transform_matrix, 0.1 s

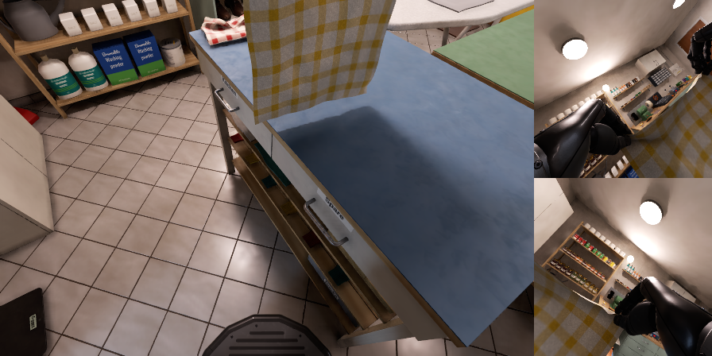R 680 -235 1328, 63 41 -66, 56 36 75, 0, tips 15 36 125, 21 51 126, 4 51 125, -12 47 122, -27 49 110. L 573 7 1328, 75 -1 -66, -66 1 -75, 0, tips 14 -39 126, 21 -50 125, 3 -50 125, -12 -46 121, -28 -49 109. Base. Head 0 49. Camera 120 -2 1307, 58 0 -81, 0 -100 0
right matrix: -0.544 0.556 0.628 0.680 0.839 0.358 0.410 -0.235 0.003 0.750 -0.662 1.328; gripper: 0.000; thumb: 0.015 0.036 0.125; index: 0.021 0.051 0.126; middle: 0.004 0.051 0.125; ring: -0.012 0.047 0.122; little: -0.027 0.049 0.110
left matrix: -0.018 -0.662 0.749 0.573 -1.000 0.011 -0.014 0.007 0.001 -0.749 -0.662 1.328; gripper: 0.000; thumb: 0.014 -0.039 0.126; index: 0.021 -0.050 0.125; middle: 0.003 -0.050 0.125; ring: -0.012 -0.046 0.121; little: -0.028 -0.049 0.109
base: 0.000 0.000 0.000
head: -0.001 0.848

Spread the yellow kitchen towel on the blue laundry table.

right matrix: -0.580 0.541 0.609 0.695 0.814 0.388 0.432 -0.251 -0.003 0.746 -0.666 1.325; thumb: 0.016 0.055 0.119; index: 0.020 0.040 0.122; middle: 0.005 0.047 0.123
left matrix: 0.017 -0.669 0.743 0.569 -1.000 -0.011 0.012 -0.013 0.000 -0.743 -0.670 1.326; thumb: 0.016 -0.057 0.119; index: 0.020 -0.041 0.122; middle: 0.004 -0.047 0.123; ring: -0.012 -0.045 0.121; little: -0.028 -0.050 0.109
head: -0.001 0.846
